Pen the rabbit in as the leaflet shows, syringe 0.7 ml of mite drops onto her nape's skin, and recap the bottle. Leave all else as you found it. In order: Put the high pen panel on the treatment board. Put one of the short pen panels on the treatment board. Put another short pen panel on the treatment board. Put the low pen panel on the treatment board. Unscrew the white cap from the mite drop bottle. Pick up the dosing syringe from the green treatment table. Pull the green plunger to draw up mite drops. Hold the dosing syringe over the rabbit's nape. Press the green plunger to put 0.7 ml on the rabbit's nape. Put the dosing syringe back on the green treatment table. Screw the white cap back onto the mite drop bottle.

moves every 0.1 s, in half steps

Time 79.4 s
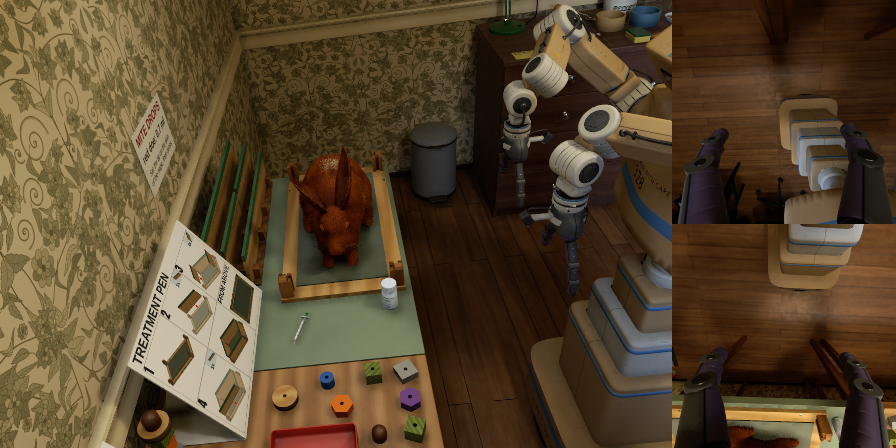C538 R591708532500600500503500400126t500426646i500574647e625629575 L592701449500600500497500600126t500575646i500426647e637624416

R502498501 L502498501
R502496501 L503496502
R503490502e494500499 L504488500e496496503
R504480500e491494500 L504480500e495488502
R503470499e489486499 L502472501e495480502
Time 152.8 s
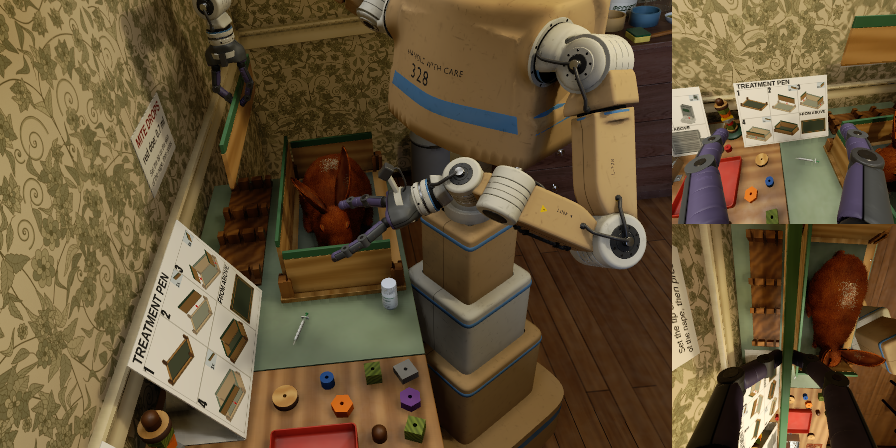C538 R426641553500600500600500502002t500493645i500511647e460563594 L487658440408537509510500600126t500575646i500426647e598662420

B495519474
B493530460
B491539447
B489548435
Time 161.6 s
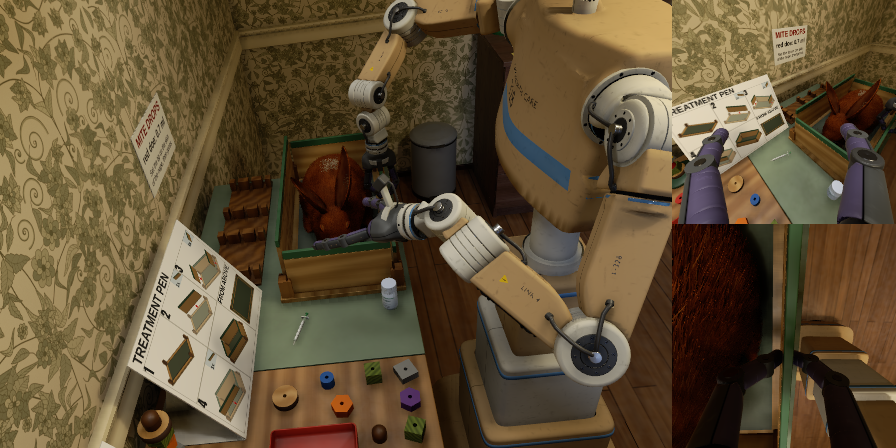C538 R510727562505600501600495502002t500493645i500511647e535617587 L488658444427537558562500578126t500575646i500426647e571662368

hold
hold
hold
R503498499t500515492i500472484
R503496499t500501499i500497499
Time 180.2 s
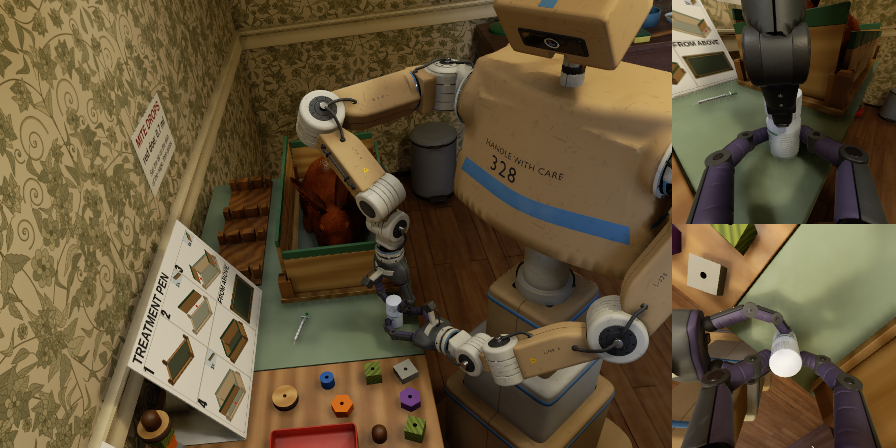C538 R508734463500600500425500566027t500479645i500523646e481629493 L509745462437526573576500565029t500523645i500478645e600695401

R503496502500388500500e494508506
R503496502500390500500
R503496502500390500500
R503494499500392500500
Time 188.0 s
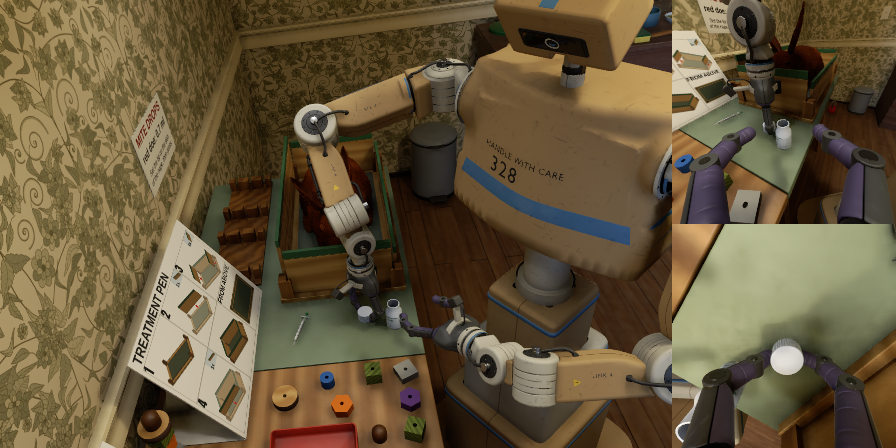C538 R492748470500600501436500577027t500481644i500525646e477642508 L522717441452526584587500550066t500541646i500459647e610690376

hold
hold
R502500501t500522490i500464483 L502498501t500488500i500512500
Rt500499500i500499500 L501498503
Rt500498500i500502500 Lt500488500i500512500
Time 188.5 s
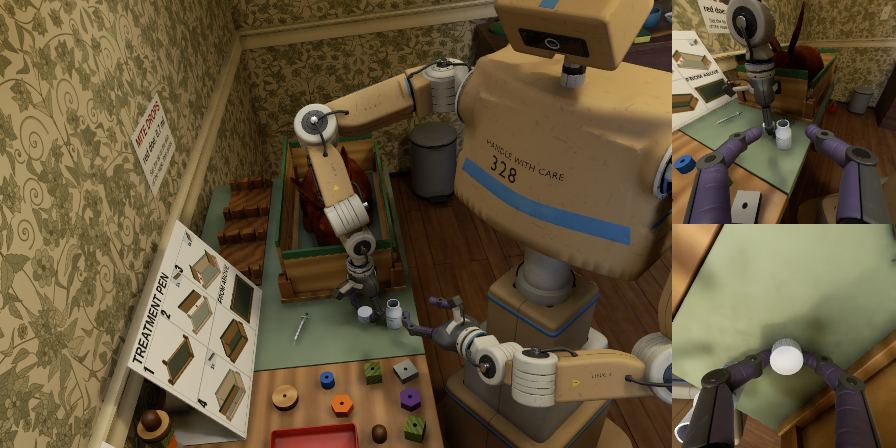C538 R492748470500600501436500577030t500479645i500526646e477642508 L522717442452526584587500550047t500531646i500468647e609690376

Rt500497500i500504500 Lt500488500i500513500
Rt500490500i500508500 Lt500495499i500508498
R502496501t500487501i500509501 Lt500481493i500529489
R502480501t500490501i500510501 Lt500495499i500508498
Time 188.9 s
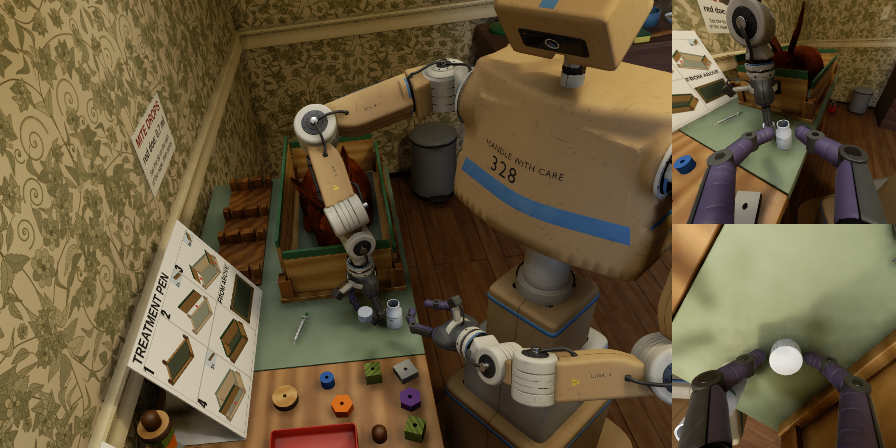C538 R492748470500600501436500577048t500468645i500533646e477642508 L522717442452526584587500550012t500516643i500488642e609690376

R502460501t500496501i500508501 Lt500481493i500526489
R503436499i500499500 Lt500507504i500492505
R503420499 Li500488505
R503416499i500496500 Lt500510504
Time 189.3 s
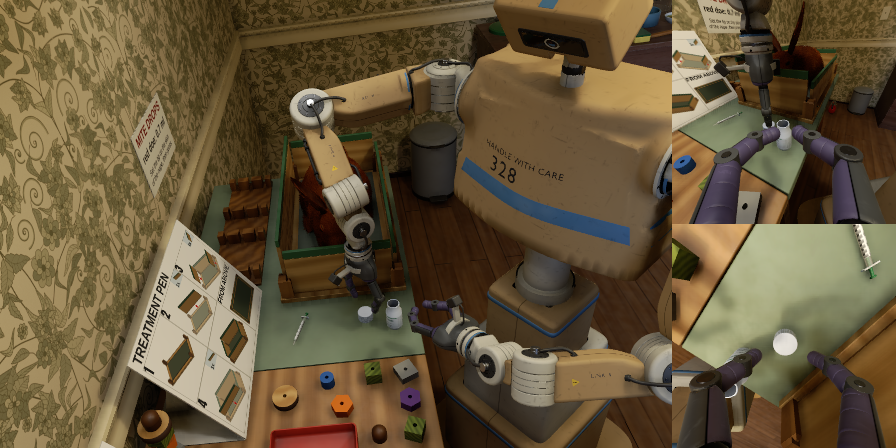C538 R492735470500600500436500577052t500466646i500535646e476635510 L522717442452526584587500550018t500519645i500485645e609690376

R503424499
R502452501
R502478501
hold
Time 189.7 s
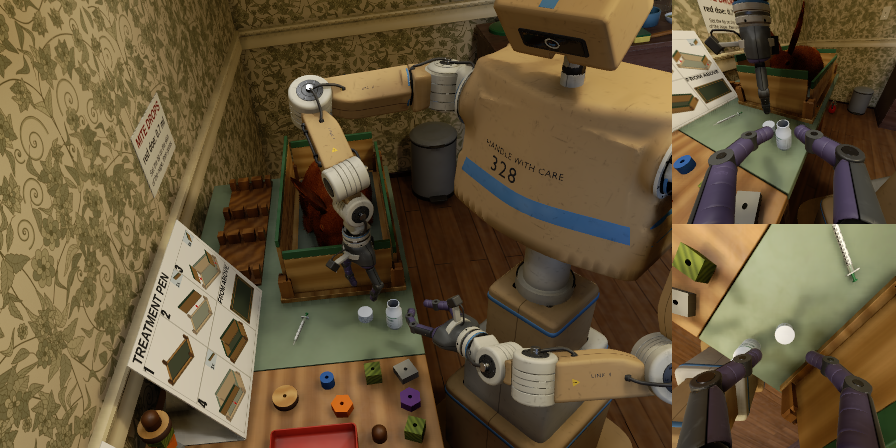C538 R492727471500600500436500577051t500466646i500533647e476628512 L522717442452526584587500550024t500520646i500480646e609690376

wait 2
Rt500498501i500502501
Rt500488503i500512503
Rt500477503i500526503
Rt500468500i500534500
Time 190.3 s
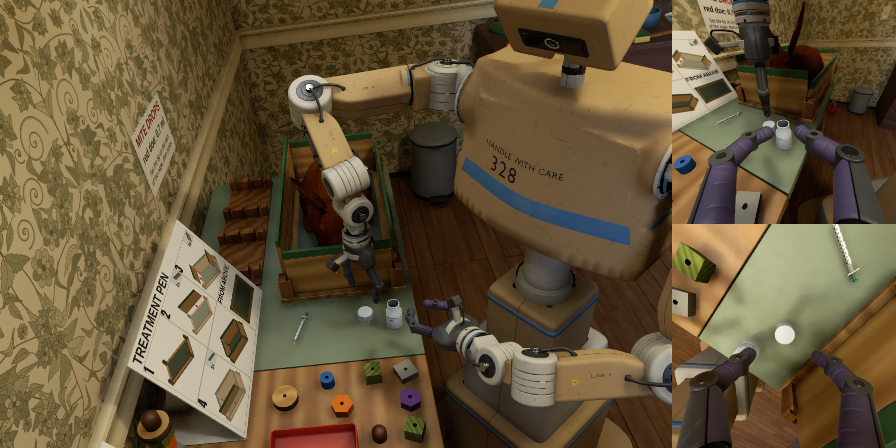C538 R492727470500600500436500577074t500454649i500545650e476628512 L522717442452526584587500550024t500520646i500480646e609690376

Rt500472497i500529497
Rt500482496
Rt500492498
hold
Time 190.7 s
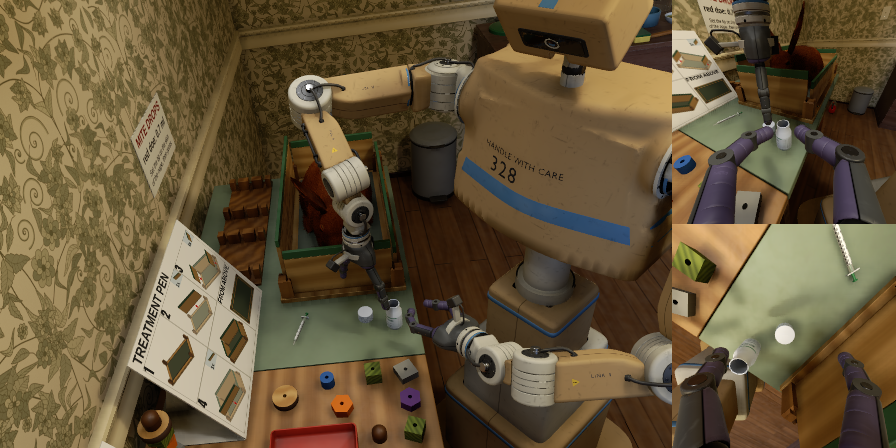C538 R492727470500600500436500577126t500426646i500573647e476628512 L522717442452526584587500550024t500520646i500480646e609690376

hold
hold
R497498498500512500500t500512500i500489500
R490500497500526500500
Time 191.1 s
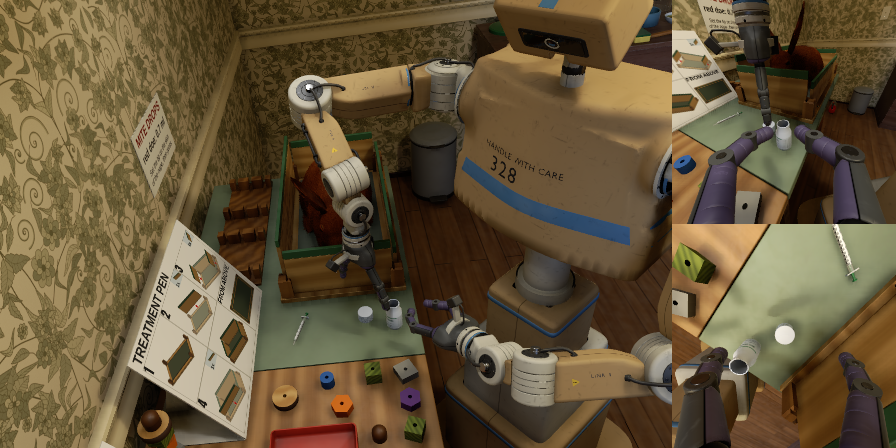C538 R491727470500600500439500579126t500428647i500571647e476628512 L522717442452526584587500550024t500520646i500480646e609690376

R485502498500538500500t500511499i500490499
R482502499499544502500t500507499i500490499
R480502498499544502500t500506500i500489500
R479502497502546501500t500506500i500488500
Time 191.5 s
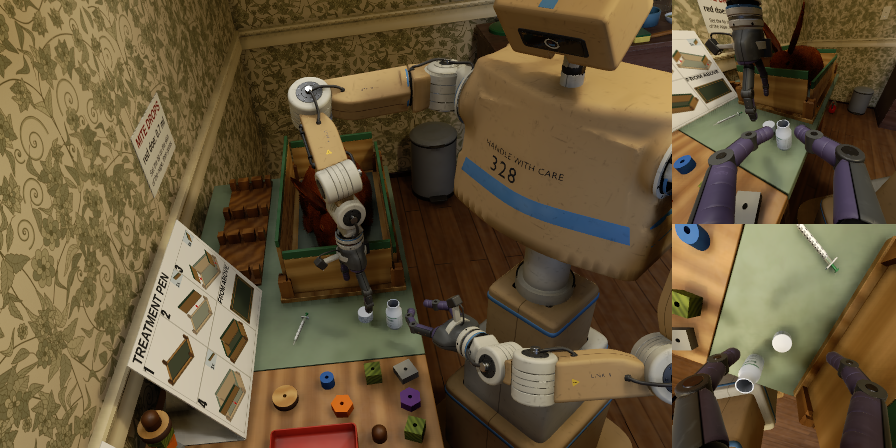C538 R487728470500600500464500593098t500441646i500556647e475630513 L522717442452526584587500550024t500520646i500480646e609690376

R479504497502546501500t500506500i500488500
R477504496499544502500t500507500i500488496
R474504497499544502500t500507500i500488491
R472504496500546500500t500508500i500487485e499504493
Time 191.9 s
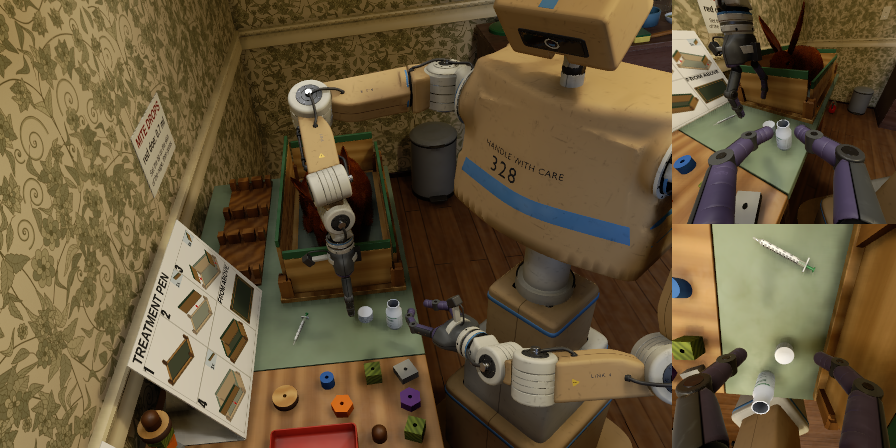C538 R482730469500600500495500600074t500450646i500540643e475632514 L522717442452526584587500550024t500520646i500480646e609690376

R470504497500546500500t500508497i500489487
R468504496499546502500t500508494i500490493
R470506497501546503500t500508491i500490498
R472506496501546503500t500512487i500489499
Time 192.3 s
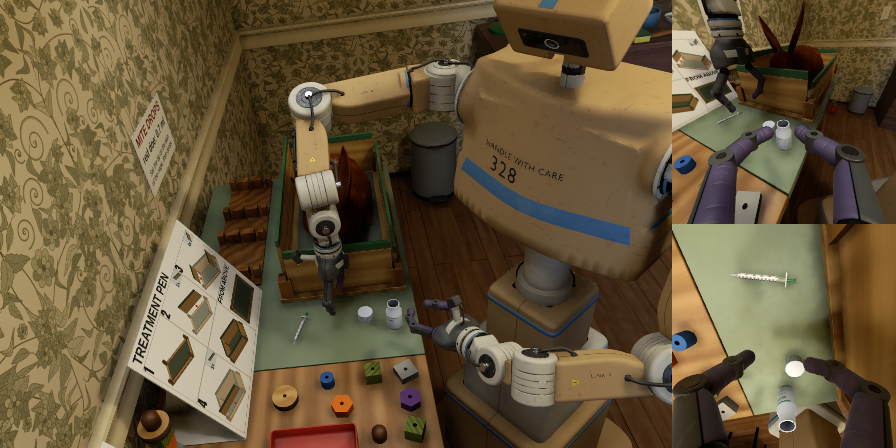C538 R475731468500600501528499596050t500460640i500527631e475633513 L521717442452526584587500550024t500520646i500480646e609690376

R474504497500544500500t500511490i500495500
R477504496500546500500t500508494i500495500
R479502497499546502500t500506498i500497500
R481502497501546503500t500505500
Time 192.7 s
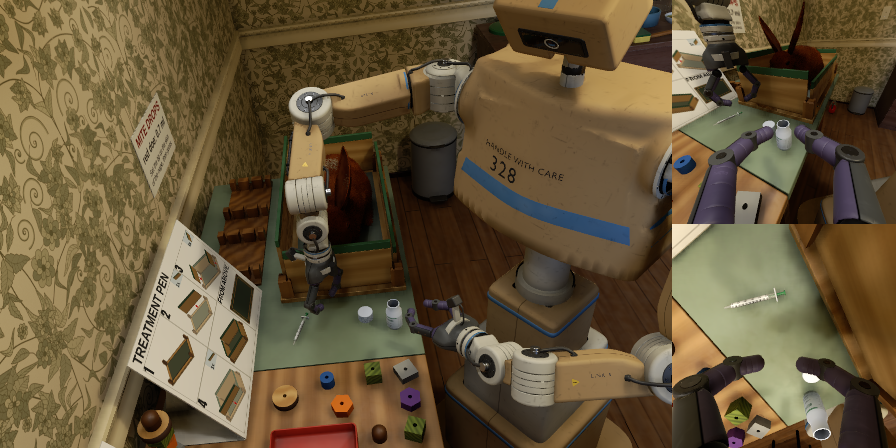C538 R470733467500600501557499582031t500472630i500519631e475635513 L521717442452526584587500550024t500520646i500480646e609690376

R481500497501546503500t500505500
R484500496499544502500t500504499i500497499
R485502498500544500500t500510496i500487493
R485502498502546501500t500504500i500501500
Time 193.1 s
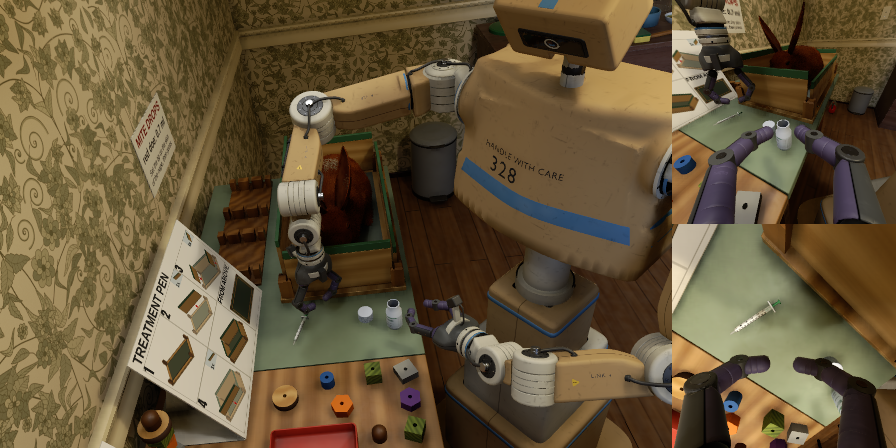C538 R466734467500600501581499559019t500479629i500515629e476638512 L522717442452526584587500550024t500520646i500480646e609690376

R485500498501546503500t500505498i500493496
R485500498499546502500t500499502i500507503
R485500498499546502500
R485502498500544500500i500506503
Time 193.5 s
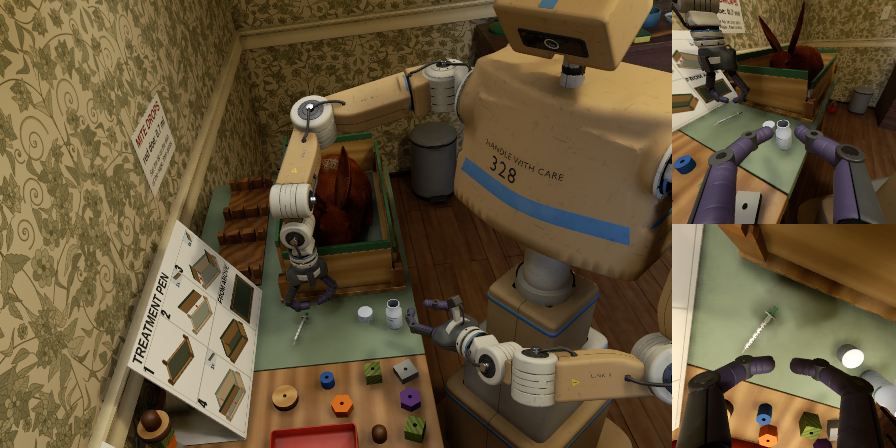C538 R462734466500600501595500530017t500482629i500515629e476640511 L522717442452526584587500550024t500520646i500480646e609690376

R482502499500546500500
R480502498499546502500
R479502500499546502500
R478502499499546502500
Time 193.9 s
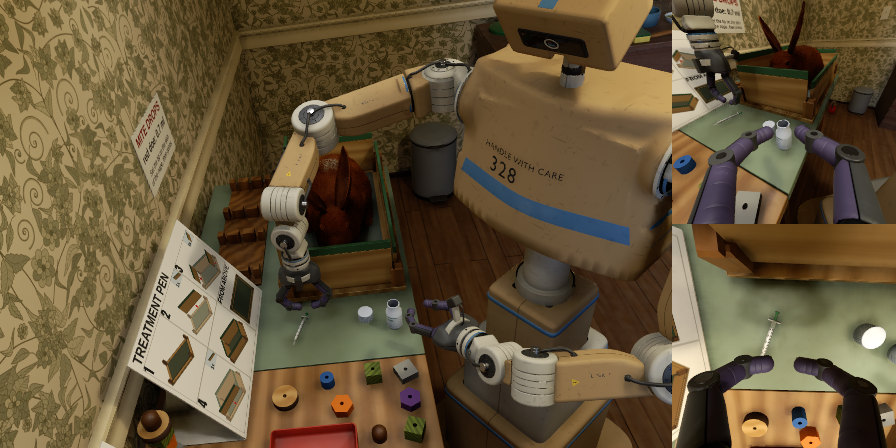C538 R457736466500600501600500498020t500481630i500518630e477642509 L521717442452526584587500550024t500520646i500480646e609690376

R475504500499544502500
R474508502499542502500
R480522503499532502500
R490538501499520502500
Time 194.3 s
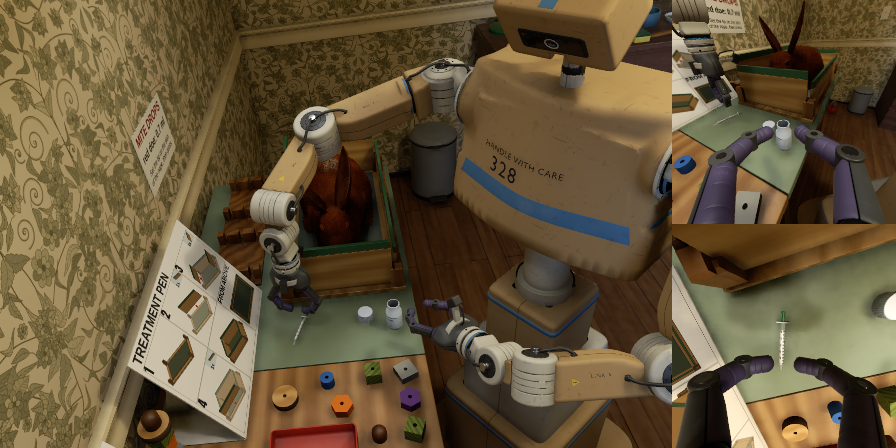C538 R452738466500600500595500469020t500481630i500518630e478645507 L521717442452526584587500550024t500520646i500480646e609690376

R497552501
R500554500
R502536501500500500500
hold
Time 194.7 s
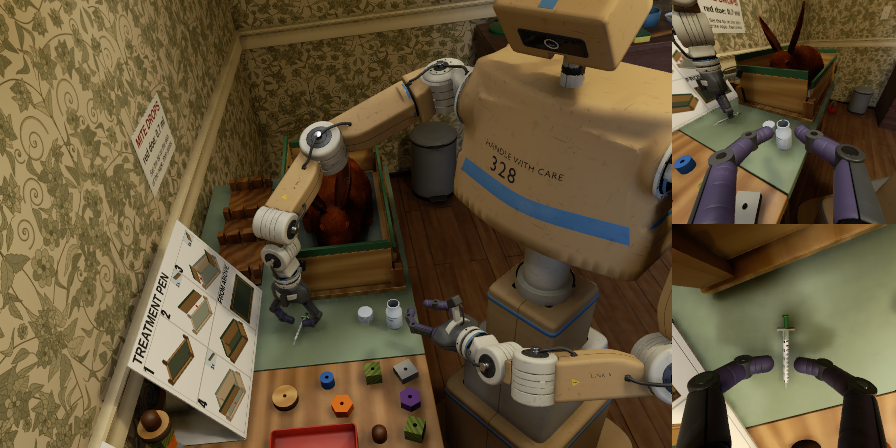C538 R451749466501600500594500466020t500481630i500518630e480651502 L521717442452526584587500550024t500520646i500480646e610690376

hold
R503496502499500502500
R504496500
hold
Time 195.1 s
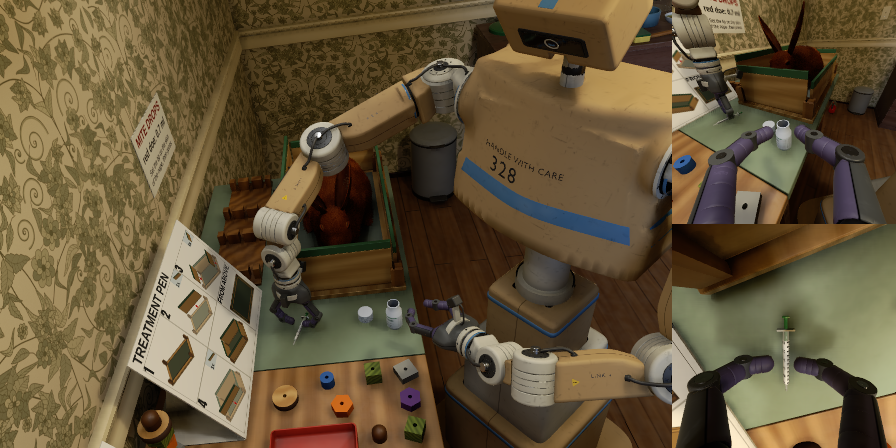C538 R451749466500600500594500466020t500481630i500518630e480651503 L522717442452526584587500550024t500520646i500480646e610690376

hold
hold
R504498500500498500500
R504502500500494500500
R504506500500492500500
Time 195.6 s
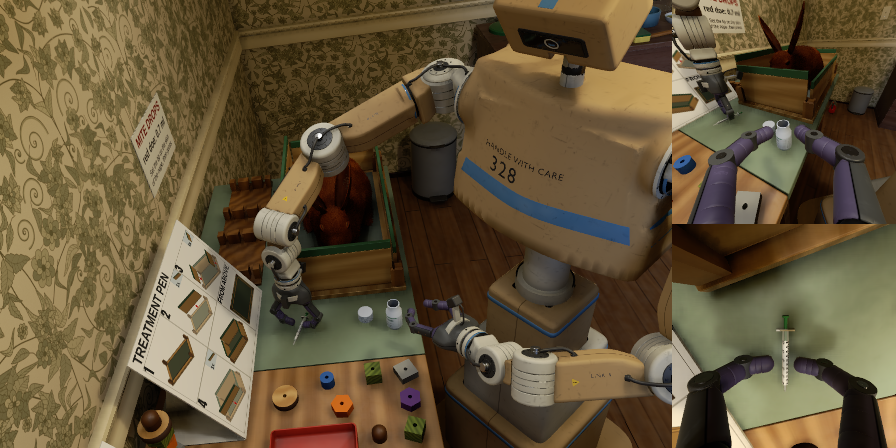C538 R451750466500600500595500468020t500481630i500518630e480651502 L521717442452526584587500550024t500520646i500480646e609690376

R506506501500492500500
R506506501
R503506502
R502506501
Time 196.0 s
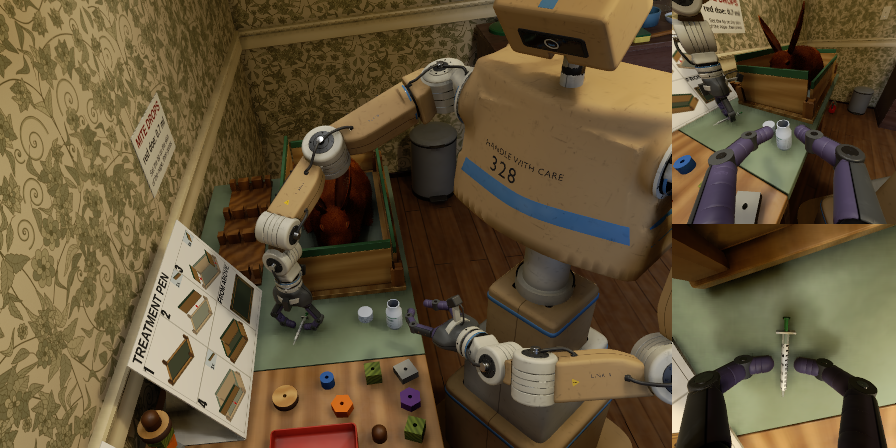C538 R451752466500600500596500471020t500481630i500518630e481653501 L522717442452526584587500550024t500520646i500480646e609690376

R504506500499498502500
R504508500
R503508502
R504494500
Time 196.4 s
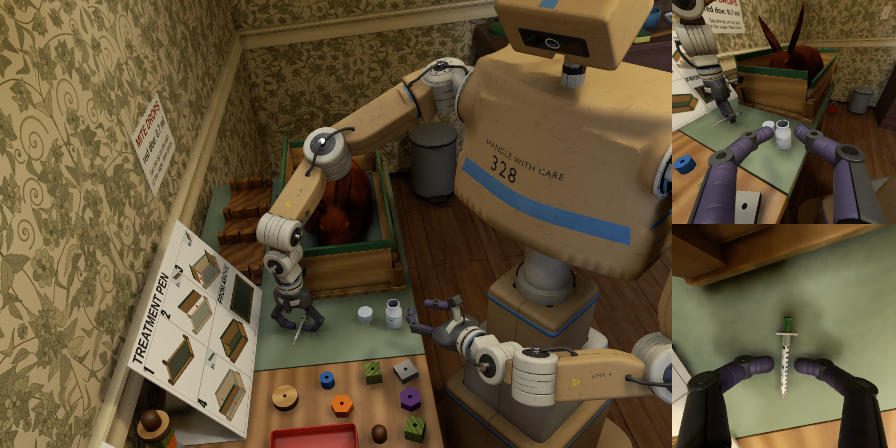C538 R451753466500600500596500472020t500482629i500518629e481654501 L522717442452526584587500550024t500520646i500480646e609690376

hold
Ri500500501
hold
hold
hold
